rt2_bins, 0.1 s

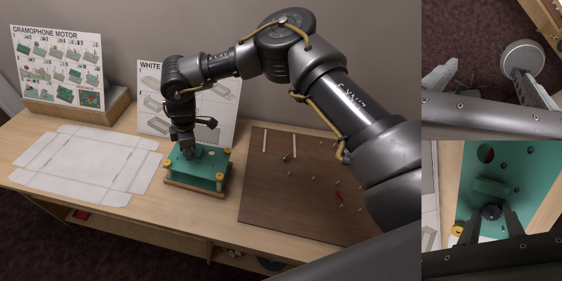R 558 -72 112, 0 1 -100, -100 7 0, 37. L 295 459 311, 0 0 -100, 0 -100 0, 110. Base. Head -17 48. Camera 125 -23 649, 64 -19 -75, -29 -96 0

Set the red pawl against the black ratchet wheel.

0 126 126 135 128 128 130 168 128 128 128 128 128 128 0 128 128 128 128 128
